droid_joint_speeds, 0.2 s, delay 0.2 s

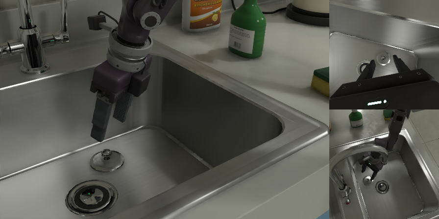R joints 50 64 4 83 -31 19 -138, 441 -463 90, 12 -29 -95, -89 -46 3, 62. Camera 716 94 472, -51 -70 -50, -81 58 0

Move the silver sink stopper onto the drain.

[-0.05, 0.10, -0.11, -0.02, -0.03, -0.18, 0.02, 0.44]
